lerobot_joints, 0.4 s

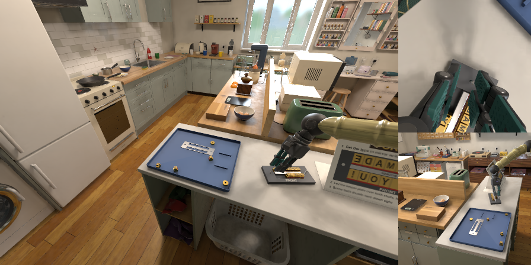R joints 136 68 34 114 -60 -64 -69, 618 -367 970, -6 34 -94, 99 15 -1, 24. Torso joints 643. Base. Camera 138 -2 1508, 81 0 -59, -1 -100 0
{"j1.pos": 135.6, "j2.pos": 67.7, "j3.pos": 34.4, "j4.pos": 114.4, "j5.pos": -60.2, "j6.pos": -64.3, "j7.pos": -68.7, "grip.pos": 21, "t1.pos": 643.5, "forward.pos": 0.0, "left.pos": 0.0, "turn_left.pos": 0.0}

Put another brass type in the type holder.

{"j1.pos": 127.2, "j2.pos": 54.4, "j3.pos": 42.1, "j4.pos": 114.4, "j5.pos": -54.4, "j6.pos": -62.9, "j7.pos": -81.6, "grip.pos": 21, "t1.pos": 643.2, "forward.pos": 0.1, "left.pos": 0.1, "turn_left.pos": 0.0}
